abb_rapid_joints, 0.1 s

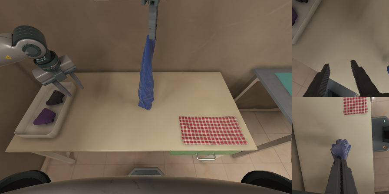R joints 113 16 -94 87 -68 94 -5, 603 -23 1387, 0 -1 -100, -97 24 0, 2. L joints 84 66 -84 128 -98 89 -78, 496 335 1182, 11 0 -99, 64 -76 7, 51. Torso joints 937. Base. Head 0 55. Camera 129 2 1651, 57 0 -82, 0 -100 0
T_ROB_R: MoveAbsJ [112.7,16.5,-93.5,87.1,-68.5,94.3,-5.5], vmax, fine, tool0;
T_ROB_R: g_MoveTo 2.0;
T_ROB_L: MoveAbsJ [84.0,65.5,-84.5,127.9,-97.7,88.5,-77.6], vmax, fine, tool0;
T_ROB_L: g_MoveTo 51.1;
Set_torso [937.2];
Set_base [0.0,0.0,0.0];
Set_head [0.1,54.9];

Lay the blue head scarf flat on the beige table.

T_ROB_R: MoveAbsJ [113.0,16.4,-94.4,86.0,-68.0,93.6,2.3], vmax, fine, tool0;
T_ROB_R: g_MoveTo 0.0;
T_ROB_L: MoveAbsJ [82.8,64.2,-84.8,131.2,-103.1,86.4,-78.9], vmax, fine, tool0;
Set_base [0.0,-0.1,0.0];
Set_head [0.2,54.9];
